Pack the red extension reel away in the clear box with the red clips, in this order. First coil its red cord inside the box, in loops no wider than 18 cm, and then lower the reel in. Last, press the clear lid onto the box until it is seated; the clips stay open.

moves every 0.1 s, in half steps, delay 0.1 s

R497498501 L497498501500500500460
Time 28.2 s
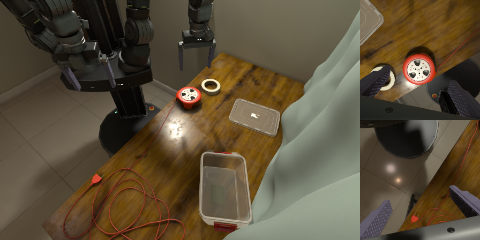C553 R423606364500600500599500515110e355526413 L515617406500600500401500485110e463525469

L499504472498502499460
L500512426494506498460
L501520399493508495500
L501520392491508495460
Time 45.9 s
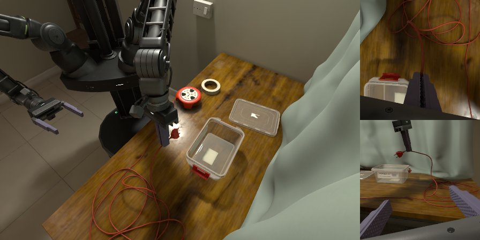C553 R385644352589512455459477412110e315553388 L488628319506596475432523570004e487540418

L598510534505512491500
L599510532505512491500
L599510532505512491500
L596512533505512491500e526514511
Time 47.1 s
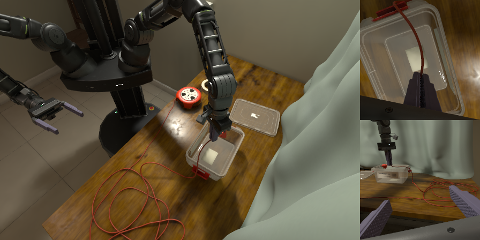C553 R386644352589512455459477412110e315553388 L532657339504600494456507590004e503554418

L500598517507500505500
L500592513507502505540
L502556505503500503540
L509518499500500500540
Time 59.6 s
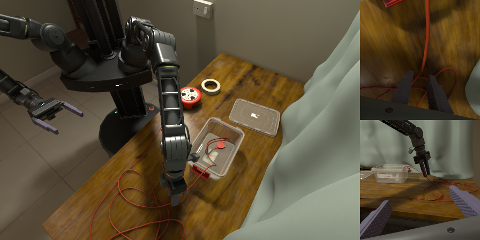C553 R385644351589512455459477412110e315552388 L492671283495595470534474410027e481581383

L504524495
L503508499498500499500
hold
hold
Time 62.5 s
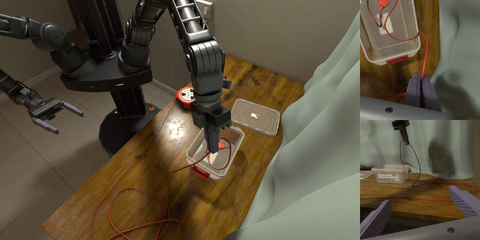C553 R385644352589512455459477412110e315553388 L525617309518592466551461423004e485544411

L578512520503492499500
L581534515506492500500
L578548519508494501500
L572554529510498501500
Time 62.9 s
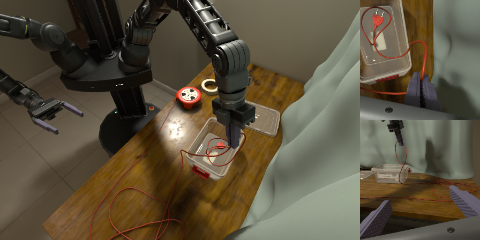C553 R385644351589512455459477412110e315553388 L542621313520593470555464425004e490548410

L563556545512506502500
L554556559513512500500
L542556569515516499500
L530552578515518499500
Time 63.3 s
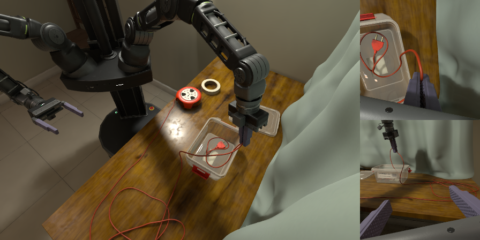C553 R386644352589512455459477412110e315553388 L557636326517596479550473417004e497556409

L509546584515524501500
L488540585514530503500
L466540573516530503500
L450546559515526505500e502486524
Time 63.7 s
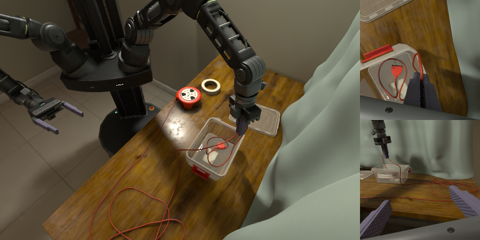C553 R386644352589512455459477412110e315553388 L556645341514598485534482408004e499552415

L439558540514516509500
L436568526513502513500
L439578513514484515500
L449582501512466515500
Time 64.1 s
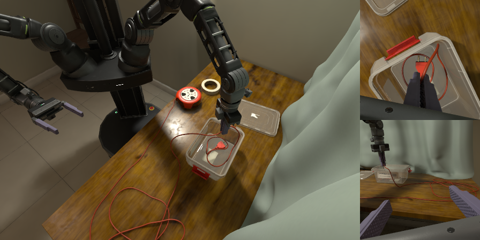C553 R386644352589512455459477412110e315553388 L542661349504600496531495405004e500553415

L453582484507452509500
L457572472503446503540
L476542477500466500540
L500512487498488499540
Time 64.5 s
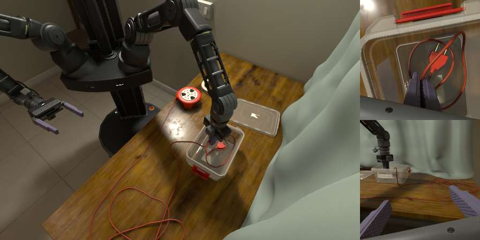C553 R386644351589512455459477412110e315553388 L534676344499600501560501420005e499561405

L513498492498498499540
L515498493498500499535
L510498495
L503492499
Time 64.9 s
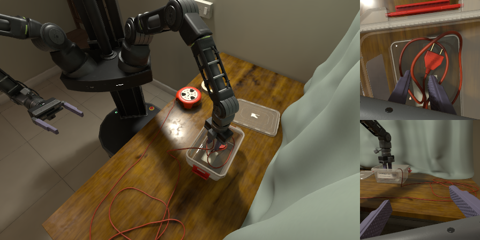C553 R386644352589512455459477412110e315553388 L536676343500600500561500421036e499563404

L500458500
L499422502
L499406502
L495408502500500500490
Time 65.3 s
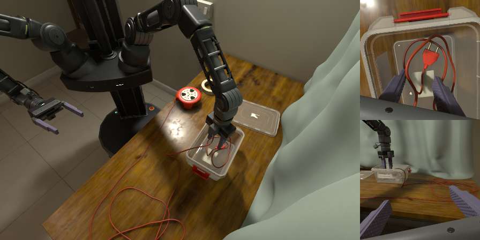C553 R386644352589512455459477412110e315553388 L537665342500600499561500421049e498559407

L485418512499500497478
L475426523497500497500
L460438535493500495500
L446448545490502492500
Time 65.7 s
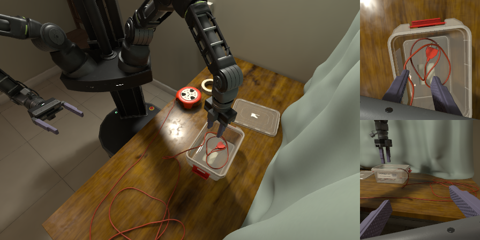C553 R386644352589512455459477412110e315553388 L533647346502600497561496421039e494548414

L441452549488500492500
L444456546490500492500
L466472531495500496500
hold
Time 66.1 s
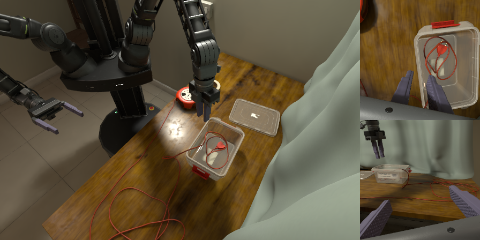C553 R385644352589512455459477412110e315553388 L520637356509599488560485421027e485533434

L499500502
hold
L497498501500508500497
L491502495504542495500
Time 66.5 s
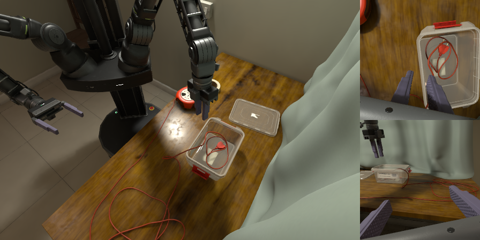C553 R386644352589512455459477412110e315553388 L520638356508599489558486420027e485533434

L481506487507578492500
L476508483508594490500
L478508484508598490500
L478508484507598492500
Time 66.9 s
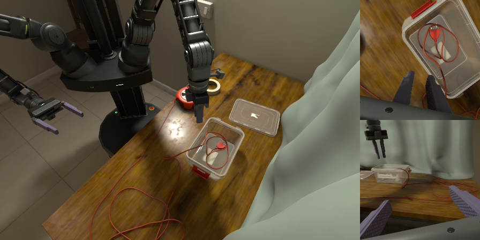C553 R385644352589512455459477412110e315553388 L516639352508599489505489401024e486534432

L478508484507598492500
L477508486508598490500e511510491
L477506486508598490500
L478506484505598491500
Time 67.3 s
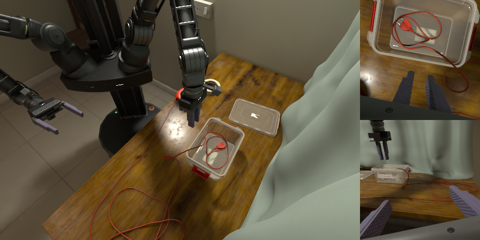C553 R385644352589512455459477412110e315553388 L511641349507599490435497424024e487536429

L476508483505598491500
L474510483507598492500
L473510480507596492500
L469514479505598491500
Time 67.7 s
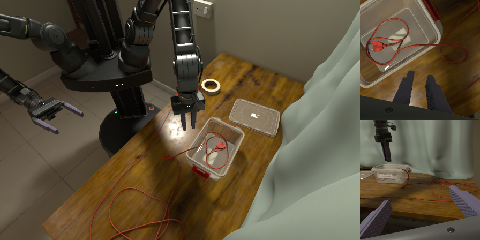C553 R385644352589512455459477412110e315553388 L505644344505599490400505497024e489538425

L467516478505598491500
L469520479505598491500
L473524480505598491500
L474528483503598492500
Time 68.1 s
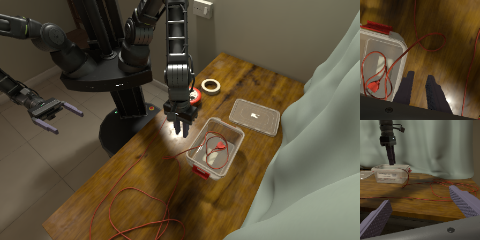C553 R385644352589512455459477412110e315553388 L499648339505599491420510559024e490541422

L476528483503594492500
L477532486506580496500
L477538486509564499500
L472560482511550499500
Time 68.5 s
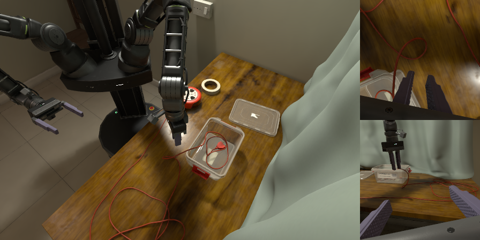C553 R385644352589512455459477412110e315553388 L494655336503600492473508596024e493546416

L465582477510538501500e514562441
L470592481508528503500
L481588489506520502500
L489572496502512501500
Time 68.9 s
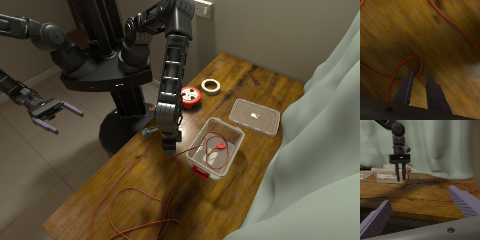C553 R385644351589512455459477412110e315552388 L488673331500600500500500600024e496559404

L496556501500504500476
L499530502
hold
hold
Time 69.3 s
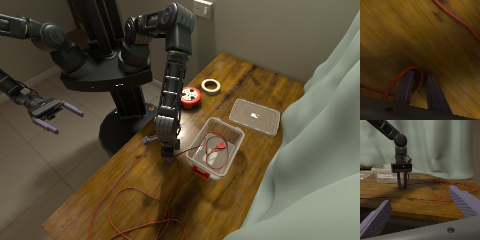C553 R385644352589512455459477412110e315552388 L487683331500600501504499600024e496566399

hold
hold
hold
hold
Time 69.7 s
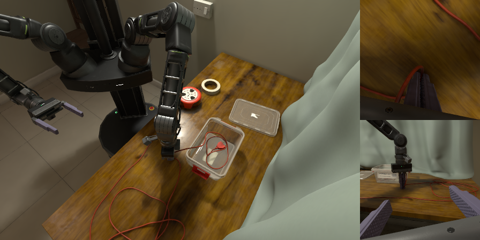C553 R385644352589512455459477412110e315553388 L487683331500600500504500600004e496566399

hold
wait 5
L506458502494464498500
L514416503490430499500
L514398503489418501500
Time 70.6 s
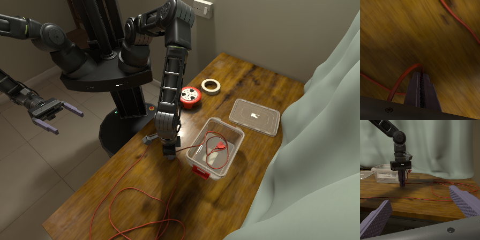C553 R386644351589512455459477412110e315553388 L488677331501600497485503599004e496563400

L514402503491418501500
L515406501490418503500
L516408501490418505500
L522416497489418507500
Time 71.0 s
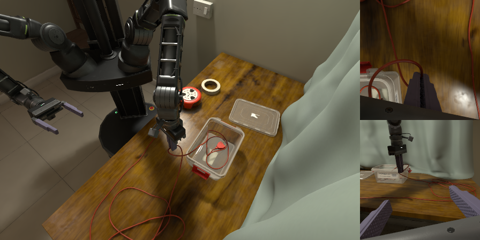C553 R385644352589512455459477412110e315553388 L491656331504599490430509571004e491548410

L529424491487420506500
L538432483485420506500
L546438478485418506500
L551444475485418507500
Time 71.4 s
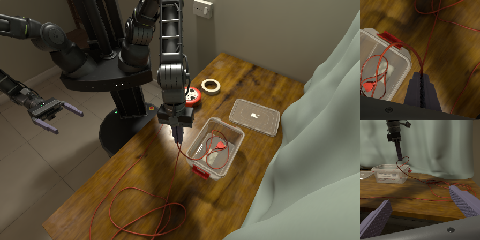C553 R385644352589512455459477412110e315553388 L499640328507598483402510515004e487541417

L552450473482420509500
L553452474480420510500
L552452471479420512500
L552450471478422514500e505504498
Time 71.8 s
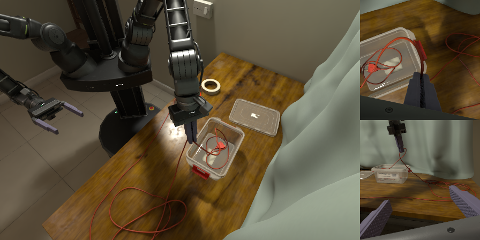C553 R385644352589512455459477412110e315553388 L512627321513596475415498448004e486540418

L552452473478422516500
L555454475477422517500
L557458475476424519500
L560472479476424519500
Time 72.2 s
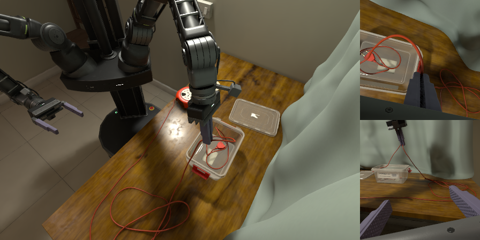C553 R385644352589512455459477412110e315553388 L524618315517593468460477411004e486541416

L563488484478422520500
L566508493486422523500
L569526503489424526500
L573540510491422526500
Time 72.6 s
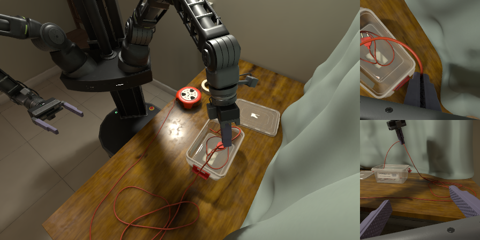C553 R385644352589512455459477412110e315553388 L536618312520593468513465407004e488544412

L573548521492428523500
L566552536500458513500
L559554550509490505500
L549556566515508501500
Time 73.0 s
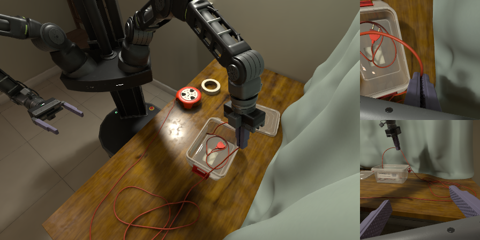C553 R386644352589512455459477412110e315553388 L553631320518595475553469421004e494554406

L539558577517516500500
L519550585516524501500
L497544588516530501500
L472544581516532503500
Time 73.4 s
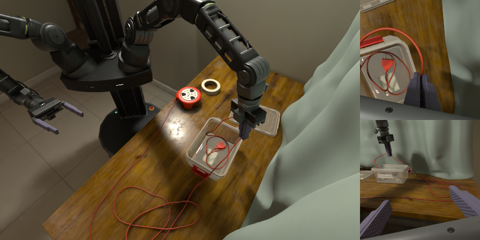C553 R386644352589512455459477412110e315553388 L558641335515597483542479412004e497554410

L452546570515528505500
L441556549514520509500
L433568530513510511500
L438580514514488513500
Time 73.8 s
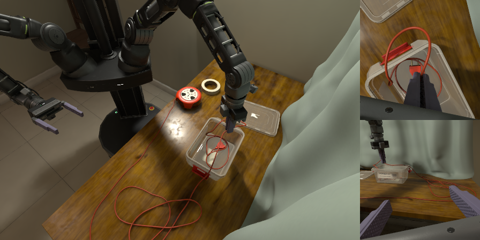C553 R386644352589512455459477412110e315553388 L548653348508599491525490404004e497549416

L446586504514466515500
L448586486509450511500e504548453
L455576472503444503540
L476544477498464499540
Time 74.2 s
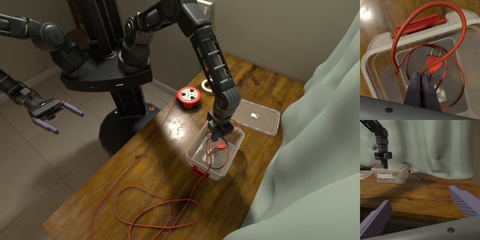C553 R386644351589512455459477412110e315553388 L536672346500600501551501414004e498557407

L498512487498488499540
L513498492498498499540
L515498493
L510498495
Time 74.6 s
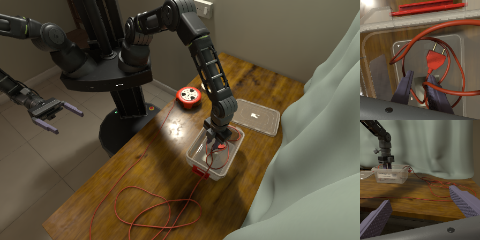C553 R386644352589512455459477412110e315553388 L536676343500600500561500420032e497562403

L501492498
L498458499500500500500
L499422502
L499406502
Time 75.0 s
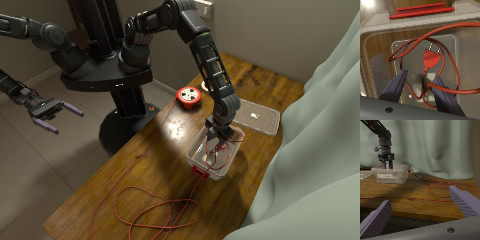C553 R386644351589512455459477412110e315553388 L536670342500600500561500420049e497561403

L497408503500500500478
L488416511498500499500
L475426523495500496500
L458438536492500493500
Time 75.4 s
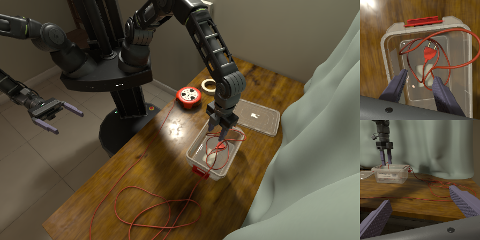C553 R386644351589512455459477412110e315553388 L535651344501600498561498420044e494551410

L446448545490500492500
L443452550490500492500
L446456547490500492500
L464472530
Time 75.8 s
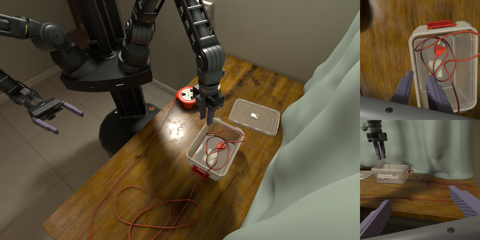C553 R385644352589512456459477412110e315553388 L522639354508599489560486421027e485534431

hold
hold
hold
L513506462497492501500
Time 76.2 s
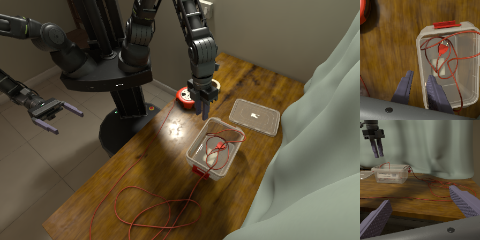C553 R386644351589512455459477412110e315553388 L520638355509599489560486421027e484533433

L526512420496486501500
L531518403496484501500
L534520402495482502500
L533524405496482501500e517562419
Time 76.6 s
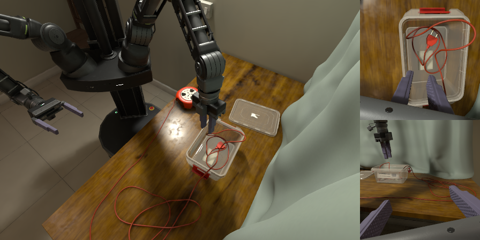C553 R386644351589512455459477412110e315553388 L527641336508599488569485429027e487542415

L529534411496482499500
L526548420499486497500
L522562431503488497500
L518572449505490498500
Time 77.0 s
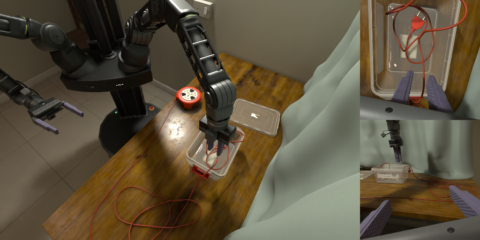C553 R385644352589512455459477412110e315552388 L532650320510599489576485437027e489554402

L514576467503494499500
L510564482
L506546494
L504524499
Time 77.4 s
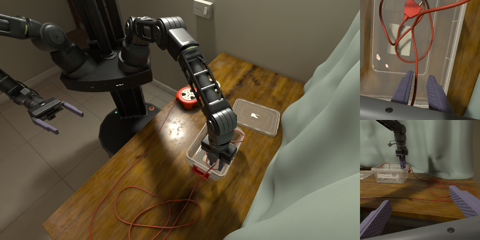C553 R386644352589512455459477412110e315552388 L534665313510599492578487439027e490571391

L502508501
hold
L499498502500500500473
hold
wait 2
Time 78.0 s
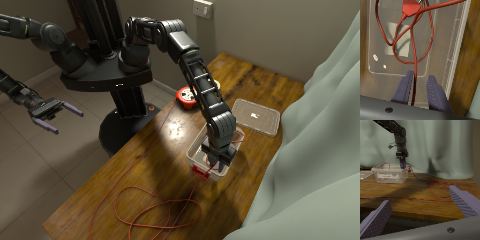C553 R386644352589512455459477412110e315553388 L535667313511599492578486439027e490573390

hold
hold
hold
hold
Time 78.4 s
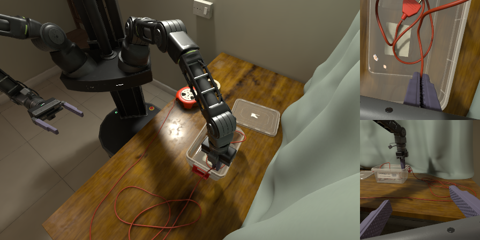C553 R386644352589512455459477412110e315553388 L535667313511599492578486439004e490573390

hold
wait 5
L499460497494500500500
L498424493490500499500
L494408492489500501500
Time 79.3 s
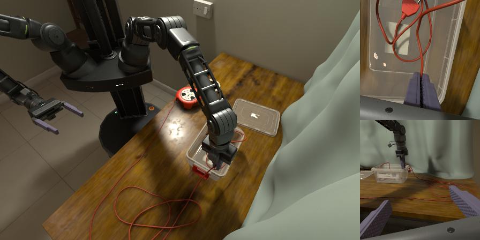C553 R386644351589512455459477412110e315553388 L535661312511599488578484440004e490571391

L491416489489500501500
L491418478488502498500
L487420470487502495500
L483420464485500495500
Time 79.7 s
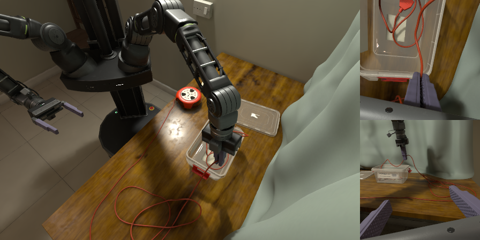C553 R386644352589512455459477412110e315553388 L533643308512597480578478441004e488561396

L478422461485500495500
L471424460485500495500
L468426464487500495500
L462428468488500498500
